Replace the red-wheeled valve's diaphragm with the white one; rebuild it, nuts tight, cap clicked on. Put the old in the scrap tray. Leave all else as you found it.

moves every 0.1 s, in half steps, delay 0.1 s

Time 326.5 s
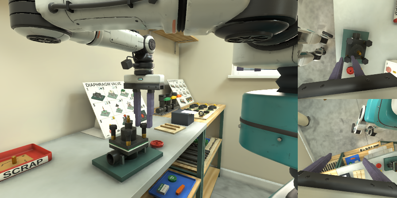C508 R607491429500600500414500449128e678448425 L494540385500600500405500531032e454471322

L500500500498380499500
L500500500498382499500e502494504
L500500500500382500500
L500500500500382500500
L500500500501380498500
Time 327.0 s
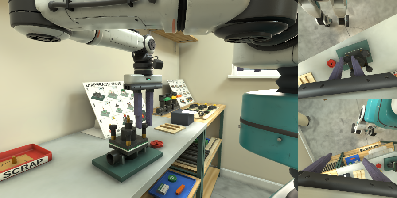C508 R607491429500600500414500449128e678448425 L494540385500600500430500428032e454470321

L500500500501380498500
L500500500500382500500e500492500
L500500500500382500500
L502500501500388500483
L500500500500430500500
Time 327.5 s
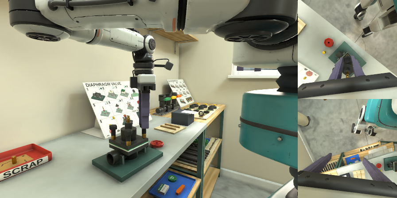C508 R607491429500600500414500449128e678448425 L494540385500600500533500406032e454470321

L500500500500474500500
L500500500
hold
hold
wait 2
L500500500500550500500
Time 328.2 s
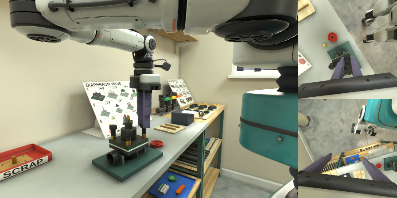C508 R607491429500600500414500449128e678448425 L494540385499600500552500415025e454470322

L500500500500600500500
L500500500500616500500e500494497
L500500500500618500500
L500500500500620500500
L500500500500620500500
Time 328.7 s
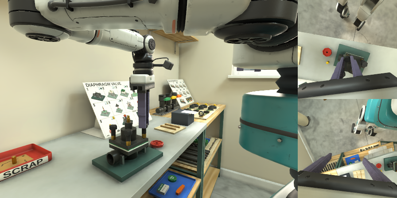C508 R607491429500600500414500449128e678449425 L494540386500600500464500407025e454470321

L500500500500620500500e500498500
L500500500499620502500
L500500500499618502500
L500500500500618500500
L498500499502620501500e500498497
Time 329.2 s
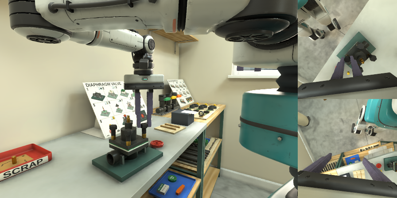C508 R607491429500600500414500449128e678448425 L494540386500600500400500491025e454471321

L498500499502620501500
L498500499502620501500
L498500499502620501500
L498500499502620501500e502498501
L498500499502618501500
